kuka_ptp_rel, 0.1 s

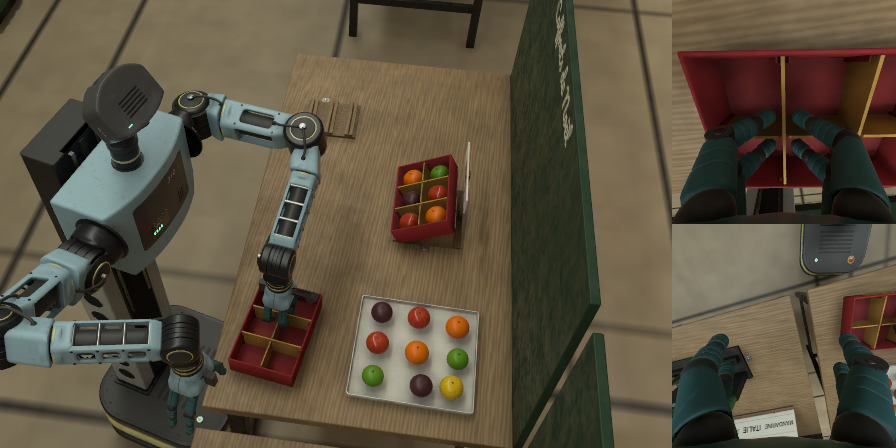R joints -3 119 11 117 -61 83 119, 387 -352 238, 0 0 -100, 0 100 0, 112, tips 19 -66 131, 19 66 131, -19 66 131, -19 -66 131. L joints 93 12 -107 97 -88 73 -2, 402 -22 46, -1 0 -100, 8 -100 0, 16, tips 19 16 130, 19 -16 131, -19 -16 131, -19 16 131. Torso joints 698. Base. Camera 859 -834 1581, -23 57 -79, 92 38 1

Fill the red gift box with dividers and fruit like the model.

L: PTP_REL {A1 0.97, A2 0.47, A3 0.84, A4 0.50, A5 0.94, A6 0.95, A7 -0.17}
L: GRIP(15.7)
